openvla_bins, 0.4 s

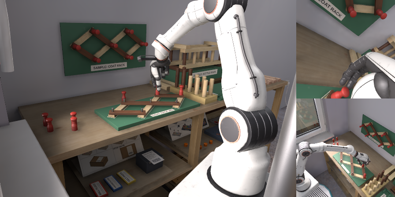R 54 -70 1253, 10 89 44, -13 -43 89, 35, tips 21 38 176, 34 94 178, 9 94 178, -14 57 87, -30 55 79. Base. Camera 444, 3 -94 -34

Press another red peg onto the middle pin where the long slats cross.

87 104 116 128 128 129 65 128 128 128 128 128 128 128 128 128 128 128 131 128 128 131 128 128 128
